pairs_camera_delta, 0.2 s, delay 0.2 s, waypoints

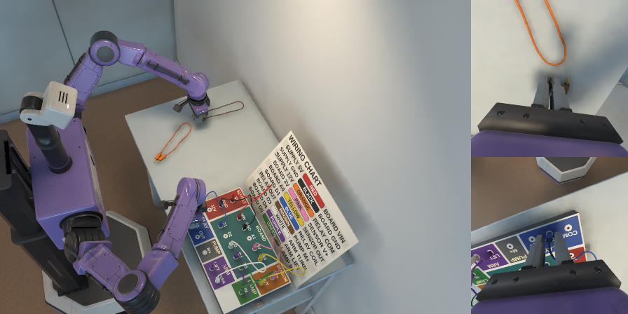R -143 214 1488, -6 54 84, -29 -81 50, 22. L -150 -149 1770, -6 53 85, -43 -78 45, 10. Base. Camera 1454, 6 -53 -84

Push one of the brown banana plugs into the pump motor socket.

R: position x=+6 y=-48 z=-76 rotation rx=+0.4 ry=-0.5 rz=+0.2 | L: position x=+18 y=-52 z=-120 rotation rx=-6.3 ry=+8.5 rz=+8.7 grip=-10 | base forward=+0 left=+0 turn_left=+0.0
